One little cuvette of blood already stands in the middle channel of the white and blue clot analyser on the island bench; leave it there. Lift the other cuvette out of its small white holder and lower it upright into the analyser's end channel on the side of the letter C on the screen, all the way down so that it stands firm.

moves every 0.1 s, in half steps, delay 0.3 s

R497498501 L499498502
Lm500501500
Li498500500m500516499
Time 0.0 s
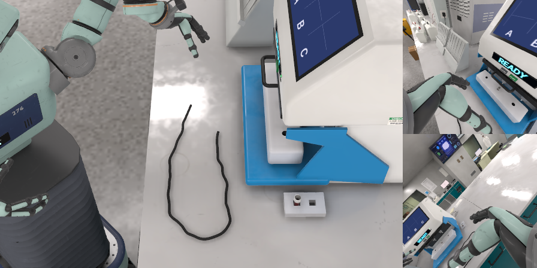C552 R407737410561513578572533439081t513490603i518589604m503590605e307767370 L490753515554574459478466409081t513510603i518411604m503411605e441729579

R499496502 Li496500500m500537488
L496496502i496500500m501547468
Li497500500m502535463
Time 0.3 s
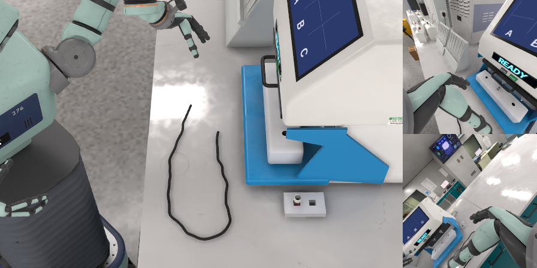C552 R407737410561513578572533439081t513490603i518589604m503590605e307767370 L490753515554574459478466409081t513510603i518411604m503412605e441729579

Lm501515473
hold
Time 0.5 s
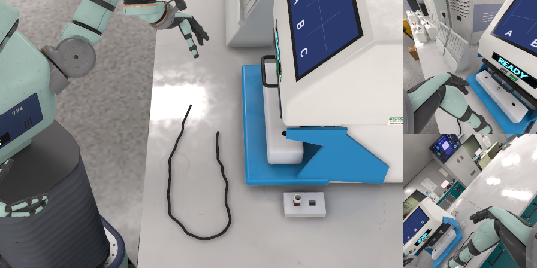C552 R408737410561513578572533439081t513490603i518589604m503590605e307767370 L490753515554574459478466409073t513510603i515411604m503439599e441729579

L499498502m500501494
hold
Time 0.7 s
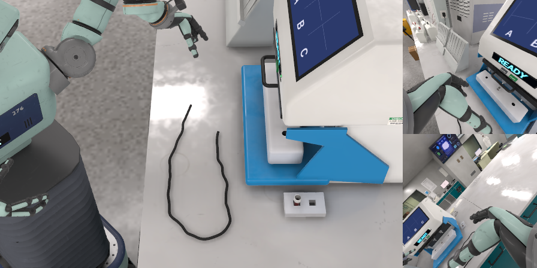C552 R408737410561513578572533439081t513490603i518589604m503590605e307767370 L490752515554574459478466409061t513510603i513411604m505462572e441729579

L504508500498500499500t500494501i500505501
L514522497495500497500t500489501i500511501
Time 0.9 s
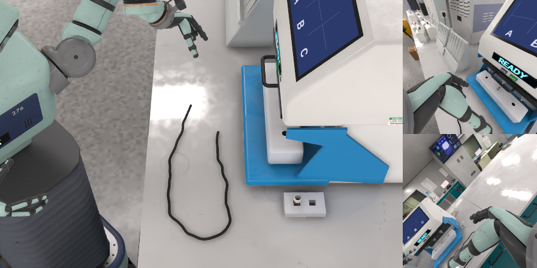C552 R408737410561513578572533439081t513490603i518589604m503590605e307767370 L490752515554574459478466409061t513510603i513411604m505463566e441729579

L525538494490500496500t500488501i500513501
L532554489488500497500t500488500i500513500
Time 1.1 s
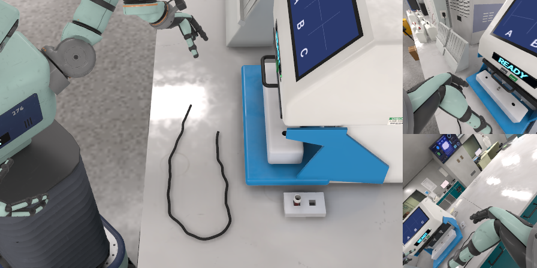C552 R408737410561513578572533439081t513490603i518589604m503590605e307767370 L490753515554574459478466409060t513510603i513412604m505464563e441729579

L540564480488500497500t500488500i500513500
L546572472489500495500t500488500i500512500
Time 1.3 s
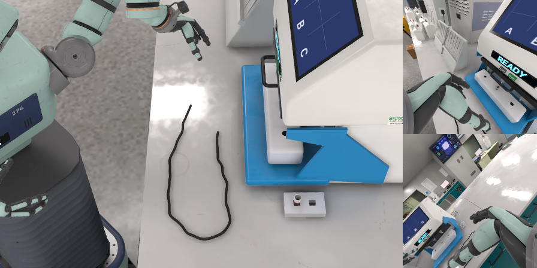C552 R407737410561513578572533439081t513490603i518589604m503590605e307767370 L492756514555572457478464410048t513503604i513420605m505464563e442731579

L547574461490500494500t500498500i500502500
L548570449491500495500t501487499i501511499m500500498
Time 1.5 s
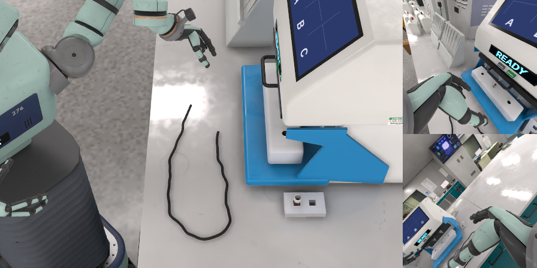C552 R408737410561513578572533439081t513490603i518589604m503590605e307767370 L498765511556569453477459412035t513494605i513430605m505464563e447736580

L548562438t500499500i500503500m500500499
L546554430499498497500t500497500
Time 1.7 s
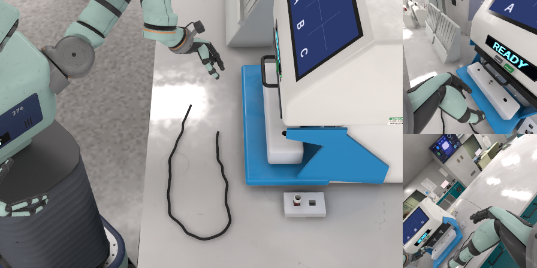C552 R408737410561513578572533439081t513490603i518589604m503590605e307767370 L503773507557566451476456414027t513489605i513435605m505464563e453739577

L539548421504498498500t500493499i500507499e587584415
L533538412508498498500t501479495i502520494m500500498e571556400
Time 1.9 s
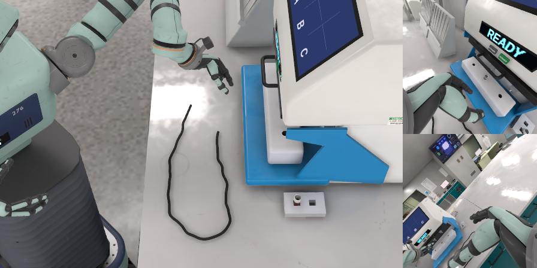C552 R407737410561513578572533439081t513490603i518589604m503590605e307767370 L507779502557564450476454414021t513485604i514439605m505464562e457742575

Re503502499 L528526405510498499500t500497500i500503500m500500501e555526391
L526520401513498498500t500506501i499491502e541500384
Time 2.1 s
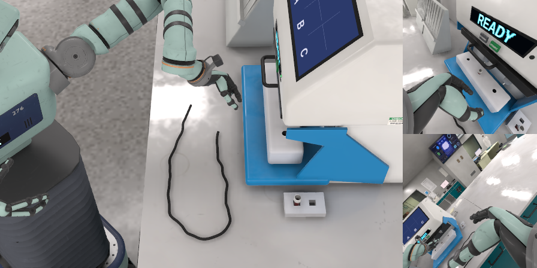C552 R408737410561513578572534439081t513490603i518589604m503590605e307767370 L513785494558565450476455414021t513485605i513439605m505464562e467751568

L528520402514498497500t499511502e527484383
R496498502 L529526407517498496500e517488381
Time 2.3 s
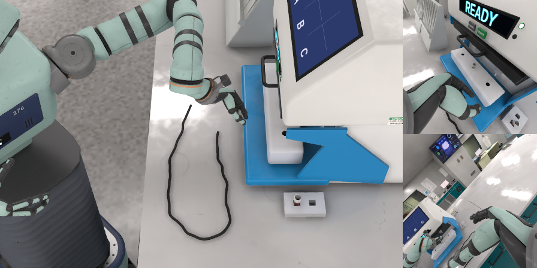C552 R408737410561513578572534439081t513490603i518589604m503590605e307767370 L517789484558566453477458412003t514473602i514451602m505464561e475758558

L536540419521498492500e509500383
L545552431523496489500e499506387
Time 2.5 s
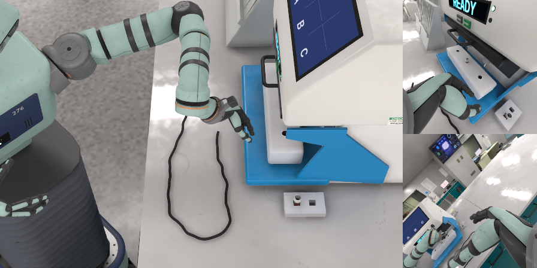C552 R408737410561513578572533439081t513490603i518589604m503590605e307767371 L520792473558569457477463410013t513479604i513442605m505464562e480758545

L547562451524496484500e494516395
L545564473523496481500e492526410
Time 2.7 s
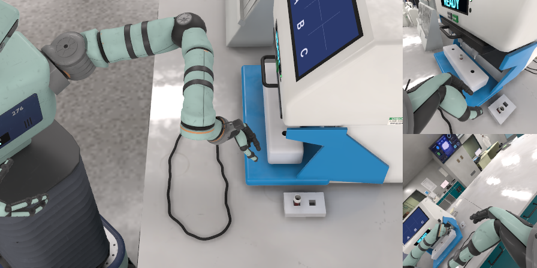C552 R407737410561513578572534439081t513490603i518589604m503590605e307767370 L523796463560571462478470407019t513482604i513439606m505464563e482756532

L537558493520496482500e492530434
L529548502517496484500e491528450
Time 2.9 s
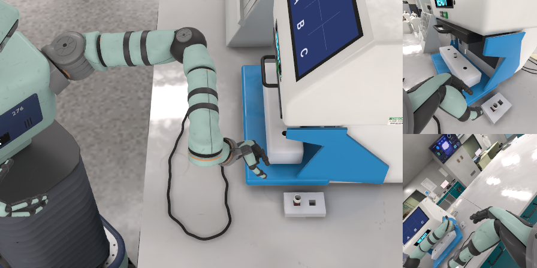C552 R408737410561513578572534439081t513490603i518589604m503590605e307767370 L529803456563571470478480405019t513483604i513438606m505464563e482757520

L520536505512498488500e493522463
L512524507509498494500e492514474
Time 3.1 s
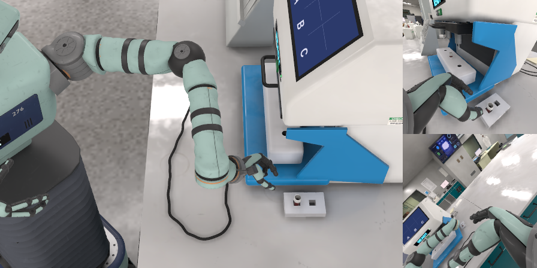C552 R408737410561513578572534439081t513490603i518589604m503590605e307767370 L534810454569569478479490403019t513483604i513438606m505464563e481759511

L506510506505498496500
hold
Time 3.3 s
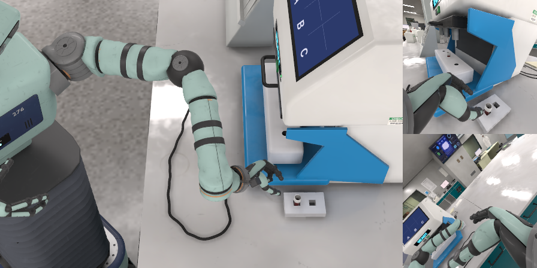C552 R407737410561513578572533439081t513490603i518589604m503590605e307767370 L537815454572567483480497402019t513483604i513438606m505464563e480761505

hold
L501498503
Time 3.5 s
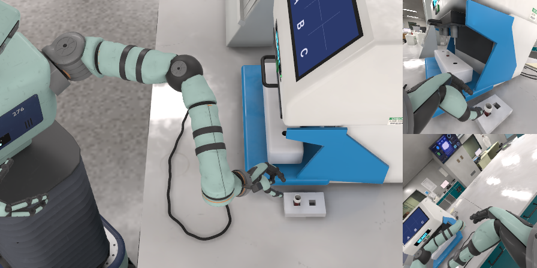C552 R407737410561513578572533439081t513490603i518589604m503590605e307767370 L539817455574566485480500402019t513483604i513438606m505464563e479763503

hold
hold
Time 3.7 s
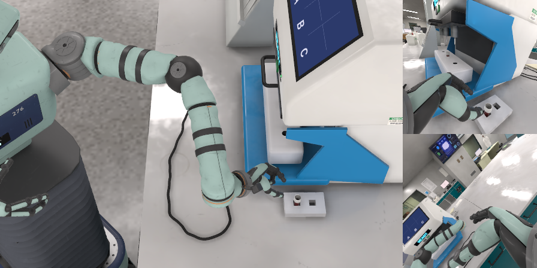C552 R407737410561513578572533439081t513490603i518589604m503590605e307767370 L539817455574565485480500402019t513483604i513438606m505464563e479763502

hold
hold
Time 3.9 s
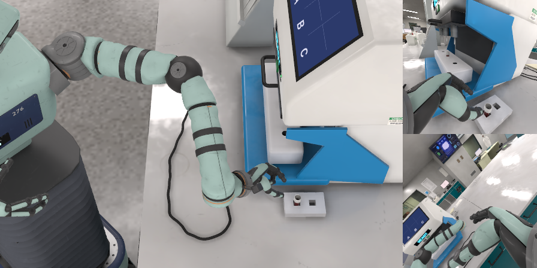C552 R407737410561513578572533439081t513490603i518589604m503590605e307767370 L539817455574565485480500402019t513483604i513438606m505464563e479763502

hold
L497496505
L497494505
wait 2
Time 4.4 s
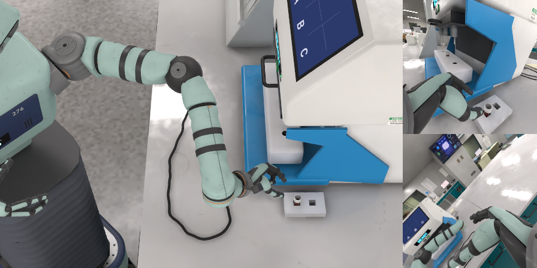C552 R407737410561513578572533439081t513490603i518589604m503590605e307767370 L539817455574565485480500402019t513483604i513438606m505464563e479763502

hold
hold
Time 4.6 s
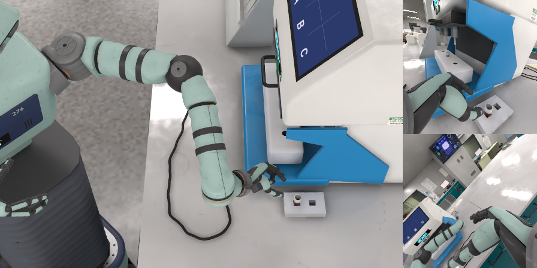C552 R407737410561513578572533439081t513490603i518589604m503590605e307767370 L539817455574565485480500402019t513483604i513438606m505464563e479763503

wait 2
L507506500
L518516494e493516477
L523524493e489518468
L527526491e488526467
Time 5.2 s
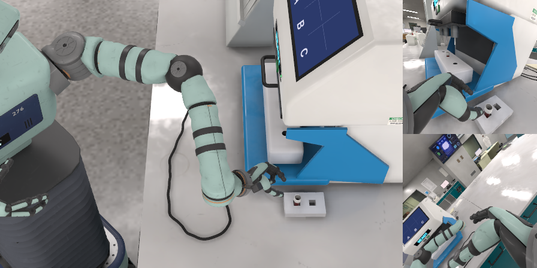C552 R407737410561513578572533439081t513490603i518589604m503590605e307767370 L539817455574565485480500402019t513483604i513438606m505464563e479763503

L526522492e487526468
L521518496e488522474
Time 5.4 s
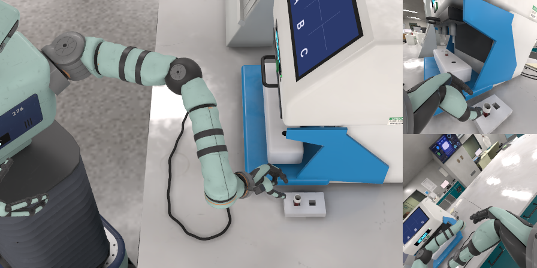C552 R407737410561513578572533439081t513490603i518589604m503590605e307767370 L541819455574566485480500402019t513483604i513438606m505464563e478764500

L514512499e491518480
L509506501e493514484
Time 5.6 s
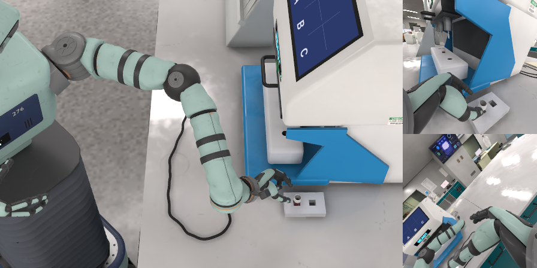C552 R408737410561513578572534439081t513490603i518589604m503590605e307767370 L545823453574566486481500402019t513483604i513438606m505464563e477768496

L503502499e493510489
L499498502
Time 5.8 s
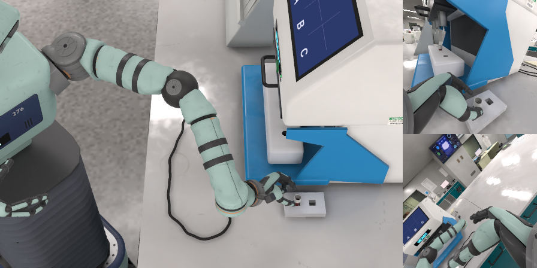C552 R407737410561513578572533439081t513490603i518589604m503590605e307767370 L547825453574566486481500402019t513483604i513438606m505464563e476768494

hold
hold
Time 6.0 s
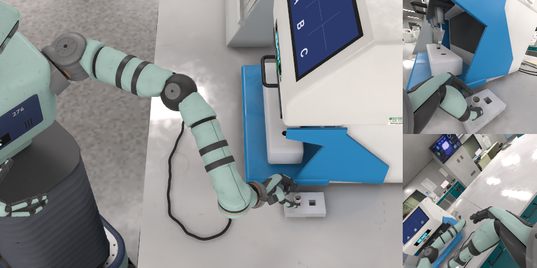C552 R407737410561513578572533439081t513490603i518589604m503590605e307767370 L548826452574566485480500402019t513483604i513438606m505464563e476769493

hold
hold
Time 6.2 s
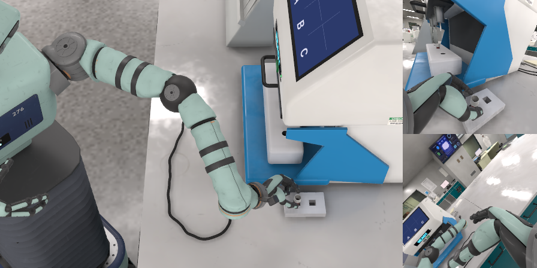C552 R407737410561513578572533439081t513490603i518589604m503590605e307767370 L548826452574565485480500402019t513483604i513438606m505464563e475770493

hold
L501498503t500495500i500506500
L502500504
Lt500495500i500506500
Lt500496500i500506500
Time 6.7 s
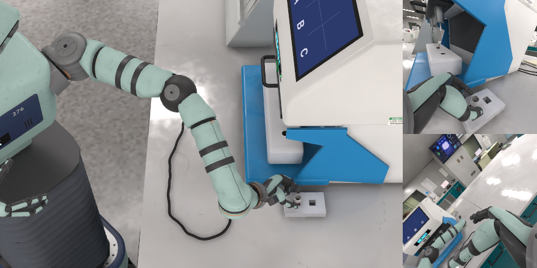C552 R407737410561513578572533439081t513490603i518589604m503590605e307767370 L548826452574565485480500402019t513483604i513438606m505464563e475770493

Lt500496500i500506500
Lt500496500i500507500
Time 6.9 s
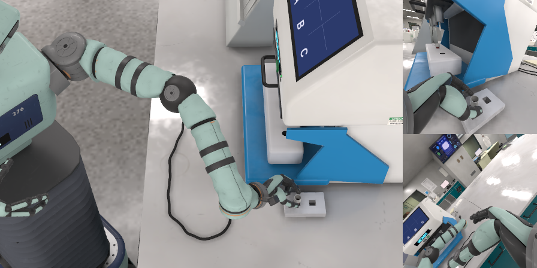C552 R407737410561513578572533439081t513490603i518589604m503590605e307767370 L549827452574565485480500402014t513480604i513442606m505464563e475770493

Lt500496500i501507500
Lt500499500i500503499
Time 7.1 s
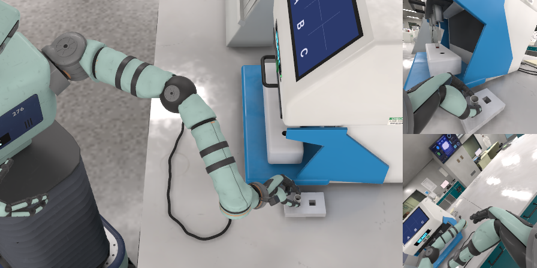C552 R407737410561513578572533439081t513490603i518589604m503590605e307767370 L549827452574565485480500402011t513478604i513445606m505464563e475770493

L498494503m500500499
L498480503
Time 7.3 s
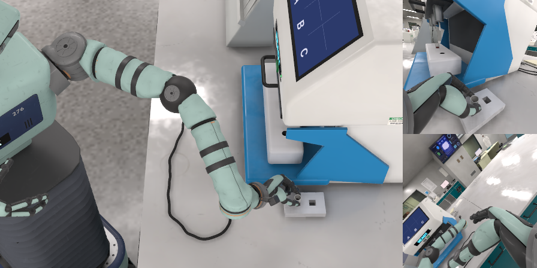C552 R407737410561513578572533439081t513490603i518589604m503590605e307767370 L549827452574565485480500402007t513476604i513449606m505464563e475770493

L496464502m500500498
L493454503
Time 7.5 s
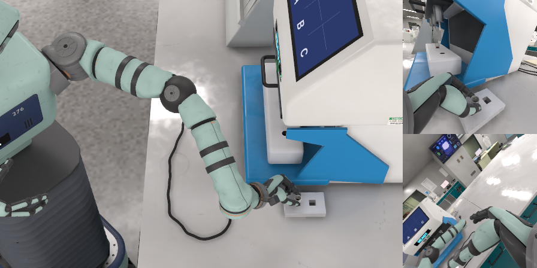C552 R407737410561513578572533439081t513490603i518589604m503590605e307767370 L549827452574565485480500402006t513476605i513450606m505464563e475770493

L488448504
L468444506
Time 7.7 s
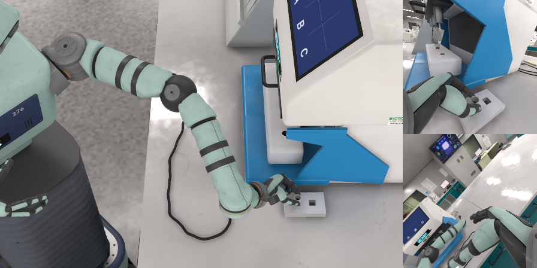C552 R408737410561513578572534439081t513490603i518589604m503590605e307767370 L549825452574565485480500402007t513476605i513450606m505464562e476769493

L446444511499500502500
L430446515
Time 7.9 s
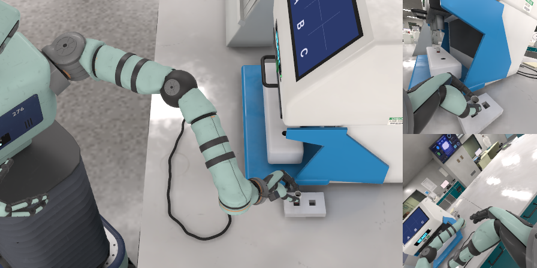C552 R407737410561513578572533439081t513490603i518589604m503590605e307767370 L548819453574565485480500402007t513476605i513450605m505464561e476763495

L420448519
L420450531
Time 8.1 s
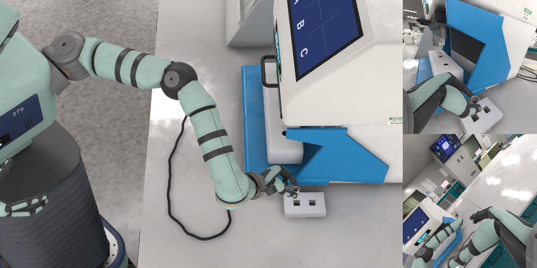C552 R407737410561513578572533439081t513490603i518589604m503590605e307767370 L545815453574565485480500402007t513476605i513450605m505464561e476760496

L427456549
L447468571
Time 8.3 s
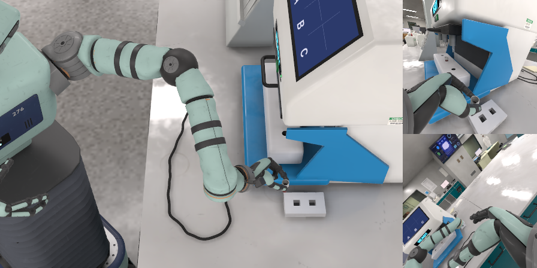C552 R407737410561513578572533439081t513490603i518589604m503590605e307767370 L538809454574565484480499402007t513476605i513450605m505464561e476752501

L467480588
L487490598
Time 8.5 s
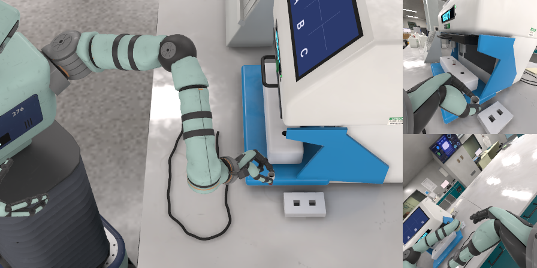C552 R407737410561513578572533439081t513490603i518589604m503590605e307767370 L529804457574565484479499402007t513476605i513450605m505464561e476745505

L504498601
L527500594
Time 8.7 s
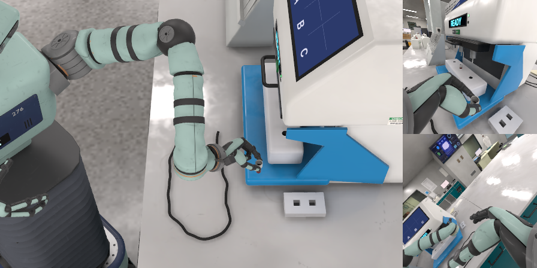C552 R407737410561513578572533439081t513490603i518589604m503590605e307767370 L523800464574565484479499402007t513476605i513450605m505464561e475740512

L547502580
L561502557
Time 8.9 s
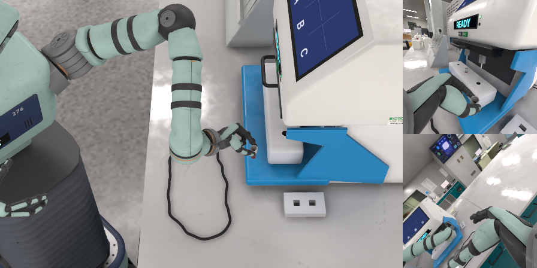C552 R407737410561513578572533439081t513490603i518589604m503590605e307767370 L521799475574565484479499402007t513476605i513450605m505464561e476737522

L566500534
L559498515
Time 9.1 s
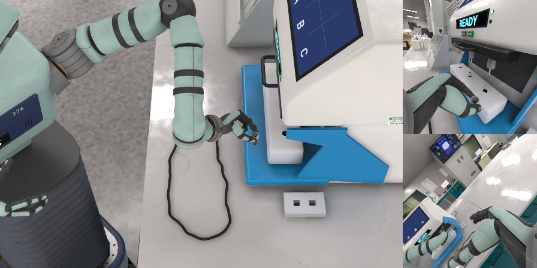C552 R407737410561513578572533439081t513490603i518589604m503590605e307767370 L524800485574566484480499402007t513476605i513450605m505464561e476737532

L546498505
L532498501
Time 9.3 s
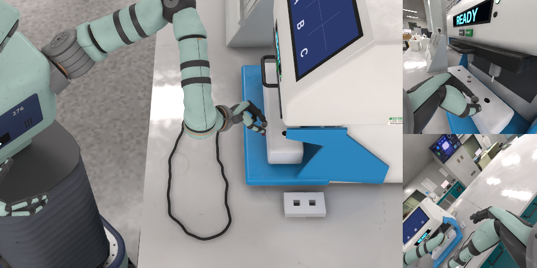C552 R407737410561513578572533439081t513490603i518589604m503590605e307767370 L530800492574566484480499402007t513476605i513450605m505464561e476739537

L519496500
L509496501
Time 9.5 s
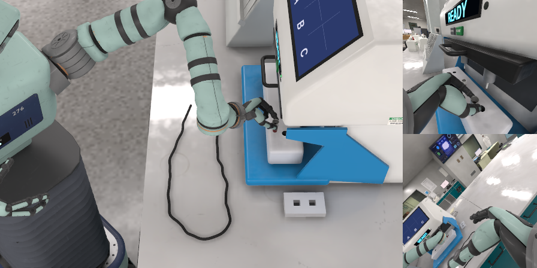C552 R408737410561513578572534439081t513490603i518589604m503590605e307767370 L537800493573566485480499402007t513476605i513450605m505464561e476741538

hold
hold
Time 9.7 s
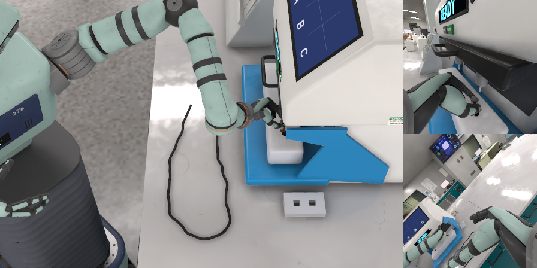C552 R408737410561513578572534439081t513490603i518589604m503590605e307767370 L541801494574566485480500402007t513476605i513450605m505464561e477742537

hold
hold
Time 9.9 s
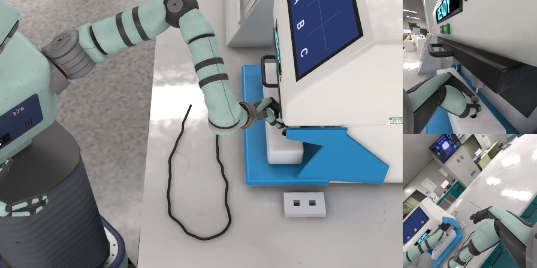C552 R408737410561513578572533439081t513490603i518589604m503590605e307767370 L543801494574566485480500402007t513476605i513450605m505464561e477742537

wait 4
L497500501
L497502501
L499504502
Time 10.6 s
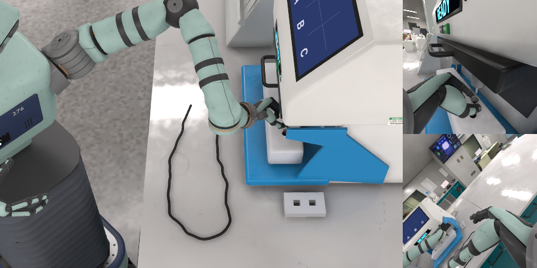C552 R408737410561513578572533439081t513490603i518589604m503590605e307767370 L543801493574566485480500402007t513476605i513450605m505464561e477742537

L499504502
L497504501
